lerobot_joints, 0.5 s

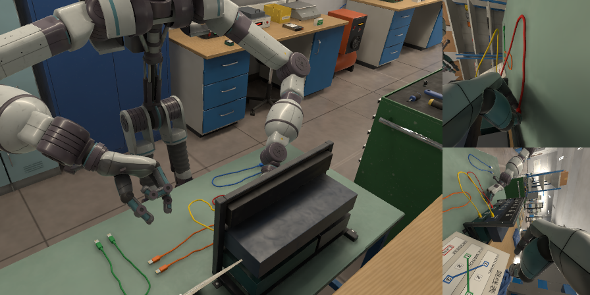R joints 48 79 -45 107 116 -34 -102, 671 -401 1126, 76 4 -65, -1 100 5, 13, tips 21 34 153, 23 82 155, 9 54 92. L joints 52 46 -86 97 -10 -5 0, 629 55 777, 79 -17 -59, 17 98 -5, 0, tips 20 -43 152, 24 -72 155, 9 -54 85. Torso joints 564. Base. Camera 1205 -675 1710, -63 54 -57, 63 78 4
{"right_j1.pos": 47.8, "right_j2.pos": 79.1, "right_j3.pos": -45.5, "right_j4.pos": 107.0, "right_j5.pos": 116.0, "right_j6.pos": -33.7, "right_j7.pos": -102.2, "right_grip.pos": 11, "right_thumb_x.pos": 20.8, "right_thumb_y.pos": 34.2, "right_thumb_z.pos": 153.0, "right_index_x.pos": 23.2, "right_index_y.pos": 81.8, "right_index_z.pos": 155.0, "right_middle_x.pos": 9.0, "right_middle_y.pos": 53.8, "right_middle_z.pos": 92.5, "left_j1.pos": 51.7, "left_j2.pos": 45.6, "left_j3.pos": -86.5, "left_j4.pos": 97.3, "left_j5.pos": -9.7, "left_j6.pos": -4.9, "left_j7.pos": 0.1, "left_grip.pos": 0, "left_thumb_x.pos": 20.4, "left_thumb_y.pos": -43.3, "left_thumb_z.pos": 152.5, "left_index_x.pos": 24.2, "left_index_y.pos": -72.1, "left_index_z.pos": 154.9, "left_middle_x.pos": 8.8, "left_middle_y.pos": -53.6, "left_middle_z.pos": 85.2, "t1.pos": 563.9, "forward.pos": 0.0, "left.pos": 0.0, "turn_left.pos": 0.0}

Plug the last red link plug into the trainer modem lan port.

{"right_j1.pos": 47.8, "right_j2.pos": 79.2, "right_j3.pos": -45.4, "right_j4.pos": 107.1, "right_j5.pos": 116.0, "right_j6.pos": -33.6, "right_j7.pos": -102.2, "right_grip.pos": 11, "right_thumb_x.pos": 21.0, "right_thumb_y.pos": 34.3, "right_thumb_z.pos": 153.0, "right_index_x.pos": 23.2, "right_index_y.pos": 81.7, "right_index_z.pos": 155.0, "right_middle_x.pos": 8.9, "right_middle_y.pos": 54.1, "right_middle_z.pos": 91.9, "left_j1.pos": 54.0, "left_j2.pos": 48.1, "left_j3.pos": -87.9, "left_j4.pos": 102.0, "left_j5.pos": -8.0, "left_j6.pos": -8.0, "left_j7.pos": 0.8, "left_grip.pos": 0, "left_thumb_x.pos": 22.8, "left_thumb_y.pos": -52.6, "left_thumb_z.pos": 150.0, "left_index_x.pos": 25.7, "left_index_y.pos": -61.8, "left_index_z.pos": 151.8, "left_middle_x.pos": 8.8, "left_middle_y.pos": -54.8, "left_middle_z.pos": 79.5, "t1.pos": 563.8, "forward.pos": 0.1, "left.pos": 0.0, "turn_left.pos": 0.0}
